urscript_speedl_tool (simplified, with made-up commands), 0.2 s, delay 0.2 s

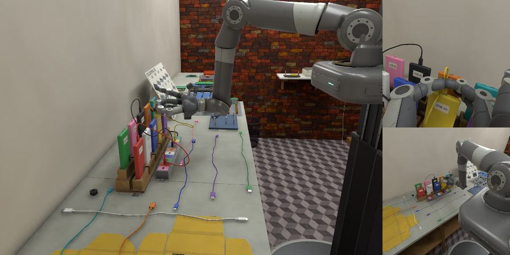R -151 343 1203, -98 -4 -17, -16 -16 97, 0, tips 0 -14 158, 30 126 156, 0 5 161, -30 29 179. Base. Camera 1338, 0 34 94, 100 1 0

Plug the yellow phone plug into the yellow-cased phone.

speedl(in_tool([-0.007, 0.014, -0.011, -0.16, -0.03, -0.10]), a=5)
rq_move(255)
set_thumb([0.000, 0.000, 0.000])
set_index([0.000, 0.000, 0.000])
set_middle([0.000, 0.000, 0.000])
set_ring([0.000, -0.009, -0.006])
set_base([0.000, 0.000, 0.00])
